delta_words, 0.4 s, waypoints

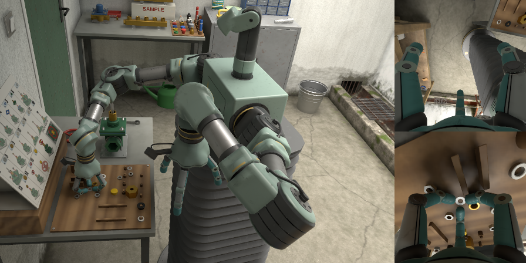R -321 966 951, 0 100 0, 65 0 76, 21, tips 0 -18 133, 16 9 133, -16 9 132. L 25 602 626, 0 100 0, -73 0 68, 142, tips 0 82 147, 71 -41 147, -71 -41 147. Base. Camera 967, 5 57 82, 100 -9 0

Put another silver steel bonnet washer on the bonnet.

R down 2 close 1t500502500i498499500m502499500 B500500500
